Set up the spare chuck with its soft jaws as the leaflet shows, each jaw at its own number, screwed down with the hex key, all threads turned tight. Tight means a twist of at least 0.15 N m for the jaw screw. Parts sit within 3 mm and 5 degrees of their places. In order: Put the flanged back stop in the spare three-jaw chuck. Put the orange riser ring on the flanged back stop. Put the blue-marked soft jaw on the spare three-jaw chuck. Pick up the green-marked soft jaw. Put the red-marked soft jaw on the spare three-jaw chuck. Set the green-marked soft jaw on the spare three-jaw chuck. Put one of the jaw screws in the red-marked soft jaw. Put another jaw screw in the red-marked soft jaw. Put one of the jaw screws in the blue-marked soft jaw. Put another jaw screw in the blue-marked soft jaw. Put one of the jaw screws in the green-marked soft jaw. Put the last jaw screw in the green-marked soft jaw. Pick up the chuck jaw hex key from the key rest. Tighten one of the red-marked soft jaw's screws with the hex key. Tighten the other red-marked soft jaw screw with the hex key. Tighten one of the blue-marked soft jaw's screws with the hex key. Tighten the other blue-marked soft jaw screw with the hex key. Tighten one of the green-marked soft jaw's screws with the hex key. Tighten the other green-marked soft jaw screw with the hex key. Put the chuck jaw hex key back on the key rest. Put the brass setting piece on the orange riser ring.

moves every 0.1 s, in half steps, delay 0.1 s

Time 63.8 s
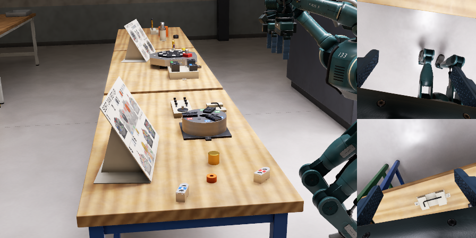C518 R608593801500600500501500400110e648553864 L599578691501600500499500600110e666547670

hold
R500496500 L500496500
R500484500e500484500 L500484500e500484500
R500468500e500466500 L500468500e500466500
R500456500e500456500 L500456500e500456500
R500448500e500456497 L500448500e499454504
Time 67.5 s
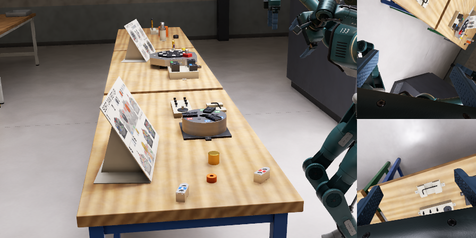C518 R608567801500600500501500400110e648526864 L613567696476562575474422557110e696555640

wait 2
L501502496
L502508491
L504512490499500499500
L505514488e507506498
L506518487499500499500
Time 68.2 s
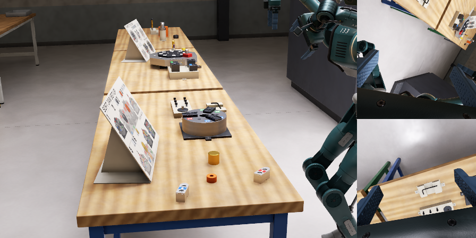C518 R608567801500600500501500400110e648526864 L614568694476563574473423557110e697557639

L508522485499500499500
L508526485497500497500
L509530487496502499500e503528494
L509534490496504499500e498536493
L507536493496506496500e493536493
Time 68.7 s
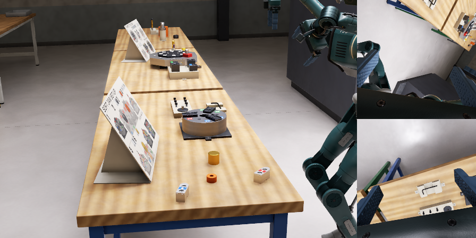C518 R609567801500600500501500400110e648526864 L616576690478565573473424560110e698564638

L507538495494506497500e491532495
L506540500494508497500e491534495
L506540505491510498500e481530497
L503540511490512496500e476530497
L501538514489514498500e472530498
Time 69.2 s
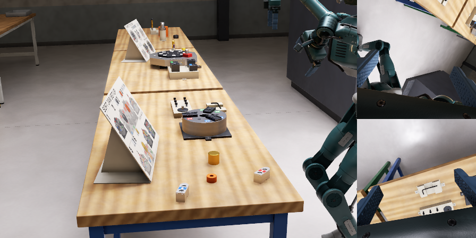C518 R608567801500600500501500400110e648526864 L617587691486570570476429567110e694572637

L501538517489514498500e467526500
Re501498499 L499536518486516498500e466520502
L498534520482518499500e462516503
L497532521477520501500e455508505
Re500494500 L495528520476518500500e456500506
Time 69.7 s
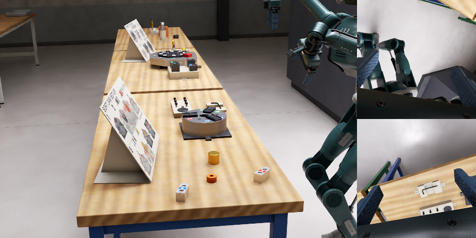C518 R608566801500600500501500400110e648525864 L617597696497580560487440579110e684578637

Re501498499 L496524516476516500500e461494507
Re503500497 L495518512476516502500e462488509
Re497508500 L495516509473516503500e465484509
L495512506473514503500e466482510
L494508500473512503500e472476510
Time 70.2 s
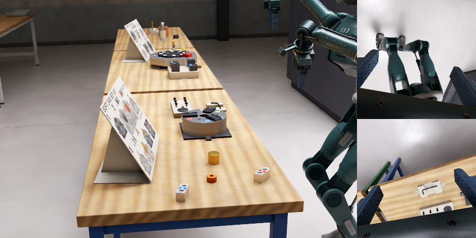C518 R609567801500600500501500400110e648526864 L616602698503591541499459591110e674574639

L494506495473512503500e475472510
L494502492475510504500e476472511
L494500492476508505500e483470509
L494498489476506505500e488472508
L495496487478504504500e488478508
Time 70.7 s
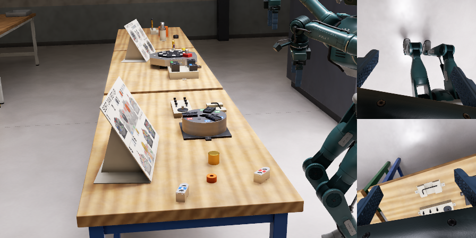C518 R608567801500600500501500400110e648526864 L614602696502599515510485598110e669566642

L495496487482504502500e490478508
L497496489485504502500e495480506
L497496492486502503500e495482506
L497496494490500502500e496486504
L498496496494500500500
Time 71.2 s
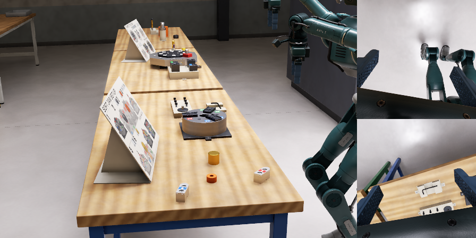C518 R608567801500600500501500400110e648526864 L613601694500600502512498599110e667561644

L498498496
hold
hold
hold
B502501500
B506504501
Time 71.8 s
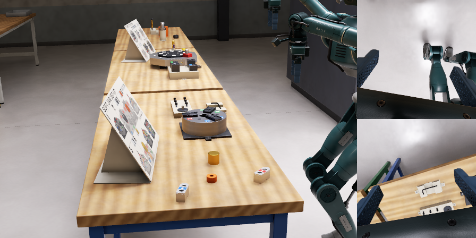C518 R608567801500600500501500400110e648526864 L613601693500600500512500599110e666561644

B513509503
L499502499 B520515504
B527520505
B533523506
B538527507
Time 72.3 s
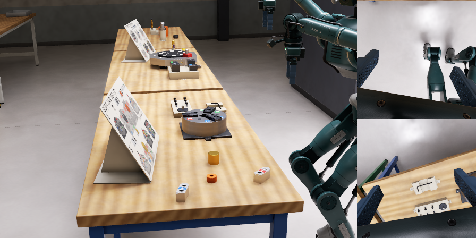C518 R598567792500600500502500400110e635526854 L604601685500600500511500599110e657561634

B543530507
B546533508
B549535509
B551536509
B552537509
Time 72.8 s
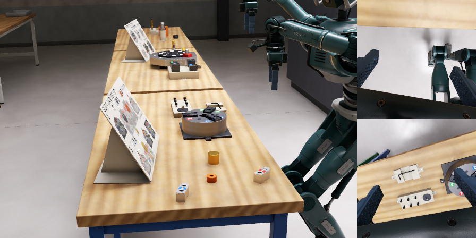C518 R570567769500600500506500400110e607526833 L579601661500600500507500600110e635561614

B551537510
B550536510
B549535509
B546533508
B543530508
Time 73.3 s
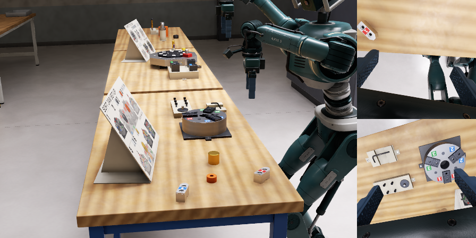C518 R543567744500600500509500400110e577526810 L556601637501600500504500600110e614561592

B538527507
B533523506
B527519505
B520515504
B513510502
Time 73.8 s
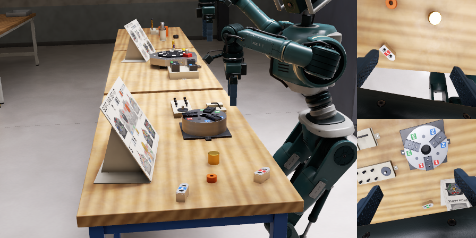C518 R526567728500600500511500401110e560526795 L542601621501600500502500600110e601561578

B507505501
hold
hold
hold
hold
